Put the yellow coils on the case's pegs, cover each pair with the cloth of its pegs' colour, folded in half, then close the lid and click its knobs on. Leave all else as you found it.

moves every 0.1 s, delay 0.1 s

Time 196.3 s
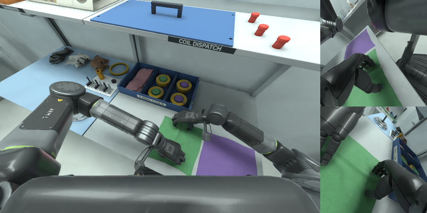C557 R530640311498600501408498539061t516507624i521583625m504583626r487583621l472590609e614601257 L511640271501600500408501539059t516492624i521419625m504416625r488419621l471411609e419575312 E500554

hold
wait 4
Rt502517501i500489500m500489500r500490500l498499500
Rl497498500
Rt502517500
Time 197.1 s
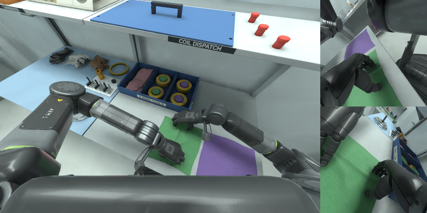C557 R530640311498600501408498539059t516508625i521581626m504582626r487581621l471590609e614601257 L511640271501600500408501539057t516491624i521420625m504418625r488420621l471410609e418575312 E500554

Rt502514499l498503499
hold
hold
hold
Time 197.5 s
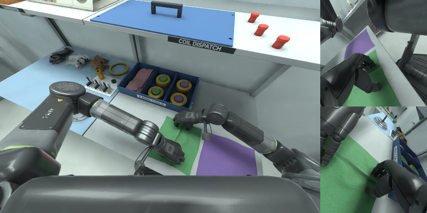C557 R530640311498600500408498539042t517515625i521572626m504573626r487573621l470587610e614601257 L511640271501600500408501539057t516491624i521421625m504419625r488420621l471410609e418575312 E500554

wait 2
Lt502488500i500507500m500509500r500507500l498499500
Rl499502499 Ll498500500
hold
Ll500502500
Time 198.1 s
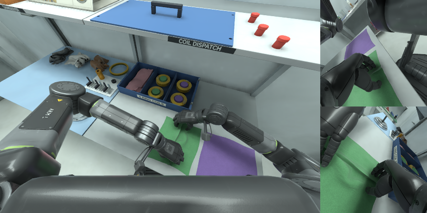C557 R530640311498600501408498539042t517516625i521572626m504573626r487573621l470587610e614601257 L511640271501600500408501539042t517483624i521427625m504425626r488426621l469410609e418574312 E500554

Ll501505501
Ll502506501
Ll502507501
hold
Ll501505500
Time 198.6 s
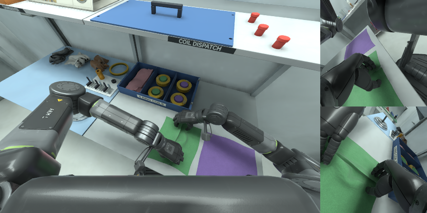C557 R530640311498600501408498539042t517516625i521572626m504573626r487573621l470586610e614601257 L511640271501600500408501539040t518481624i521427625m504426626r488427621l471417610e418574312 E500554

Ll501504499
Ll501504499
Lt500498500l501503499
hold
L499501501500500499500
R498501500 L499501501499500497500
R498501500500500500500
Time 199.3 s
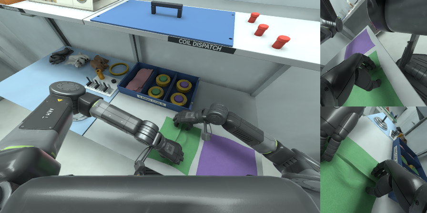C557 R530640311498600501408498539041t517516625i521572626m504573626r487573621l470586610e614601257 L511640271501600500408501539039t518481624i521427625m504426626r488427621l473425609e418575312 E500554

L499501500499500498500
hold
hold
Rt502509500i500494500m500494500r500493500l500506498
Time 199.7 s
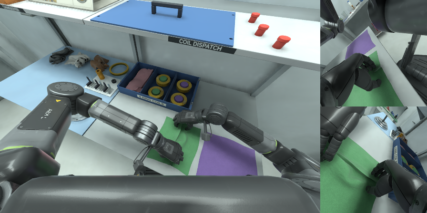C557 R530640311499600500408499539039t518519625i521572626m504572626r487573621l470586610e614601257 L511640271503600499408503539039t518481624i521427625m504427625r488427621l473425609e417575311 E500554

Rt502512500l498498500
hold
Ri500498500
hold
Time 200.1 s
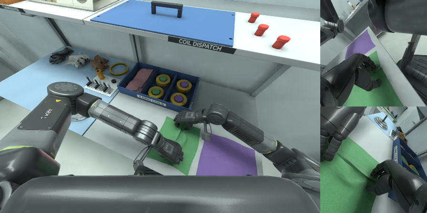C557 R530639311499600500408499539030t518522626i521567626m504567626r487567621l469582611e614601257 L511640271503600499408503539039t518481624i521427625m504427625r488427621l473425609e417575311 E500554

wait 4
Lt501491500i500505500m500505500r500505500l500505500
hold
hold
hold
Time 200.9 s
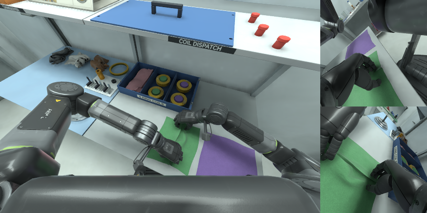C557 R530639311499600500408499539029t518523626i521566626m504567626r487567621l469581612e614601257 L510639271503600499408503539033t518480625i521432625m504432625r488431621l472429609e417574311 E500554

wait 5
R498501501500500500500 L500501500500500501500
R498501501500500499500 L501501500501500502500
R498501501500500499500
R498501500500500499500
